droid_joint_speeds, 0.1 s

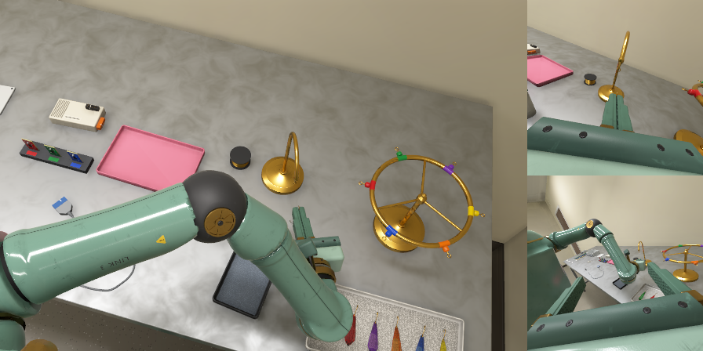R joints 38 30 6 102 -98 110 -81, 468 -202 292, 1 100 -7, 100 -1 -7, 110. L joints 106 -8 -145 76 -158 128 104, 584 190 108, 46 86 -23, 88 -47 1, 0. Torso joints 279. Camera 261 -53 897, 34 38 -86, 82 -57 7

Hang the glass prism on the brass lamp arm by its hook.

[0.00, 0.00, 0.00, -0.01, 0.00, 0.00, 0.00, 0.00, 0.11, 0.09, 0.01, 0.14, 0.00, -0.02, 0.01, 1.00, 0.000]
